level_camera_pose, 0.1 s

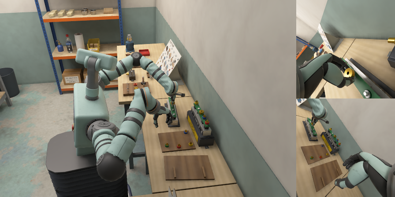R 55 667 802, 0 100 0, 90 0 44, 42, tips 13 12 105, 18 66 105, 3 67 105. L 155 891 1297, 0 100 0, -14 0 -99, 22, tips 13 -22 104, 18 -57 105, 3 -56 105. Base. Camera 1002, -1 55 83, 100 1 0
R514667450500600500590500544042t500500500i500500500m500500500 L539723574500600500486500401022t500500500i500500500m500500500 B500500500

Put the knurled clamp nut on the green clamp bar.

Rt500499500 L539723574500600500486500401007t501490498i499507498m500503499
